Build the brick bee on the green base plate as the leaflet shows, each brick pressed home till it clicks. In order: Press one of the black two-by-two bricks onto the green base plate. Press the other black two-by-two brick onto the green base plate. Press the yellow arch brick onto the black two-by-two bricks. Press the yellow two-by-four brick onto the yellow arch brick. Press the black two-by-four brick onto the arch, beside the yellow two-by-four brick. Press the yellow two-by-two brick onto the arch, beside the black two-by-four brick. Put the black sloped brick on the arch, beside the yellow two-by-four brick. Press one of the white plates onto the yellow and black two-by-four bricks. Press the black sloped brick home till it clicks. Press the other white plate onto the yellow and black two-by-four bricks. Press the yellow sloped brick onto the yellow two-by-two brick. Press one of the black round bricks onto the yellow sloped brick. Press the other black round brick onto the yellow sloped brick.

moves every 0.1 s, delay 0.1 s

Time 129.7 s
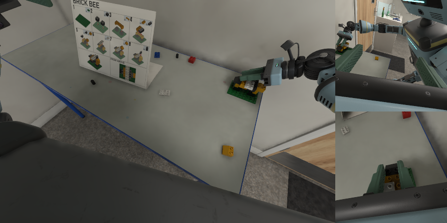C557 R579591355429557542551500586040e617556255 L440519309592508461461500408110e379575283

hold
hold
hold
R500498500
R499486500
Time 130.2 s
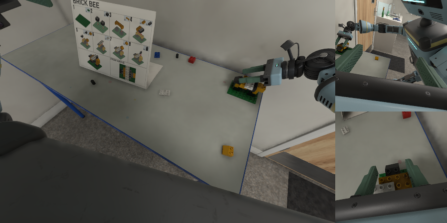C557 R579591355429557542550500586057e617556255 L440519309592508461461500408110e379575283

R495475500500499500500
R479475499501498500500
R461484497500497500500e500491503
R449495496500496500500e496496506
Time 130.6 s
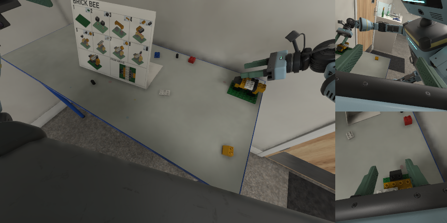C557 R573583355428557541549499587057e618551256 L440519309592508461461500408110e379575283

R445503495500495501500e491502510
R444507495500494501500
R445507495500494501500
R444507495500494500500
